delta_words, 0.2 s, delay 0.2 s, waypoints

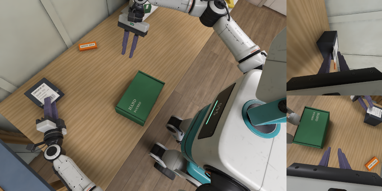R -31 574 472, -19 91 -36, -91 -3 41, 30. L -393 667 232, -40 21 89, -20 -97 14, 28. Base. Camera 743, 8 92 39, 100 -9 0

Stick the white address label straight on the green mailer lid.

R right 0 L right 0 tipaway 0 close 28 B500500500
